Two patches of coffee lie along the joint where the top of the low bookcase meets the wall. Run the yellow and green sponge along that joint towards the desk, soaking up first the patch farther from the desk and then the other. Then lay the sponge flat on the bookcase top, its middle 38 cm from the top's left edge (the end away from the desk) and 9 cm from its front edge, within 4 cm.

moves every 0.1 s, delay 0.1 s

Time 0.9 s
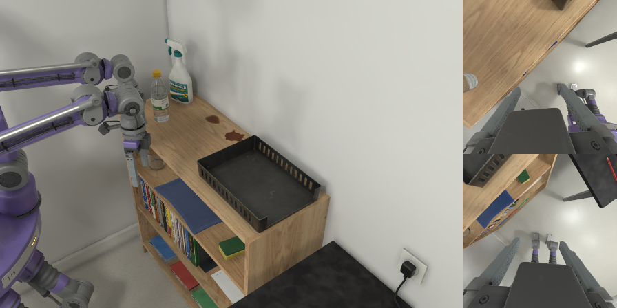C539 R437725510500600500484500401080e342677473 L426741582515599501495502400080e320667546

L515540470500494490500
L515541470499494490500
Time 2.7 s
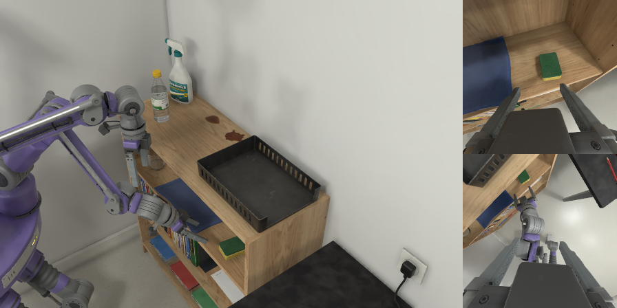C539 R437725510500600500484500401080e342677473 L478813531562574526539500408080e376692536

L522515486501496497500
L516511489501497498500
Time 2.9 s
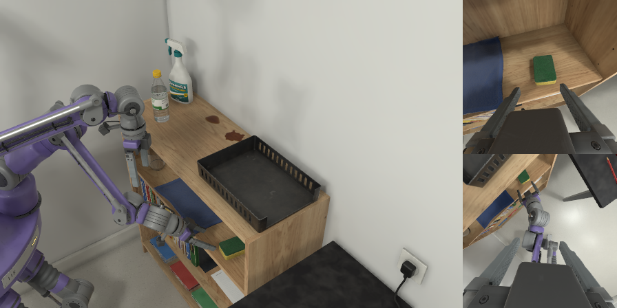C539 R437725510500600500484500401080e342677473 L484817527563572529542500409080e381699533

L510506493
L504502497
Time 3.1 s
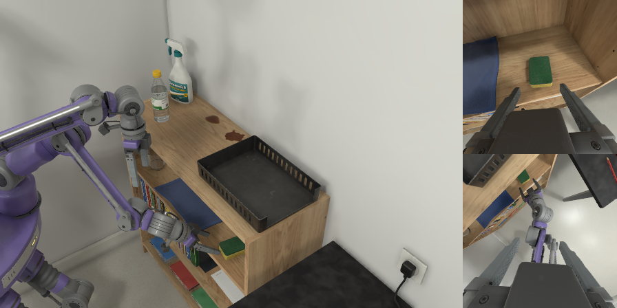C539 R437725510500600500484500401080e342677473 L487819525563571531544500410080e384704531

L501500500500500500500
hold
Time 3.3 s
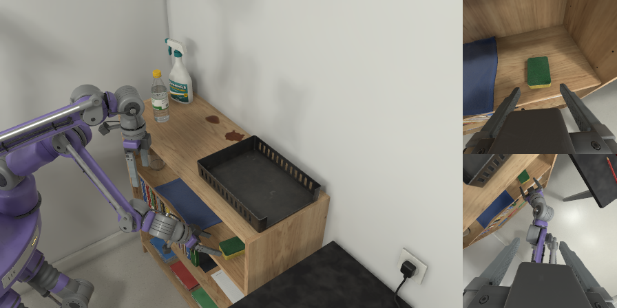C539 R437725510500600500484500401080e342677473 L488819525563571531544500410080e385705530

hold
L504503502
